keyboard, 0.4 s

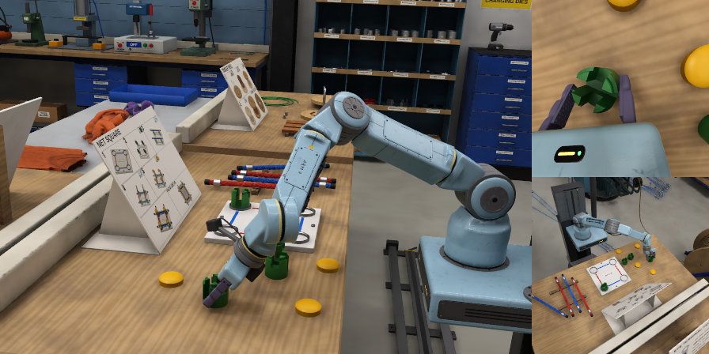R -71 590 1085, -57 81 15, 25 0 97, 64. Camera 616, 1 31 95, 100 -4 0

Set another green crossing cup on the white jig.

> x21
